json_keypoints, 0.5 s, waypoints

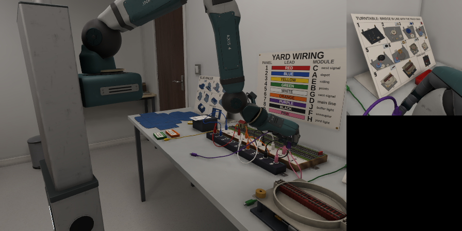R 505 -364 146, 60 6 -80, 18 -98 7, 1, tips 15 36 124, 16 58 126, 7 45 63. Base. Camera -174 -684 417, 56 79 -24, 81 -59 -4
{"arm": {"points": [432.9, -370.4, 241.1, 503.3, -353.5, 144.8, 507.1, -374.0, 146.3], "thumb": [15.2, 35.5, 124.2], "index": [15.7, 58.1, 125.8], "middle": [6.9, 44.8, 63.2]}, "base": [0.0, 0.0, 0.000]}

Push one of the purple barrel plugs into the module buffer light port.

{"arm": {"points": [545.4, -355.0, 194.1, 618.9, -325.1, 103.6, 624.1, -344.4, 103.6], "thumb": [16.2, 44.5, 122.2], "index": [17.2, 49.7, 123.1], "middle": [6.9, 44.8, 63.1]}}
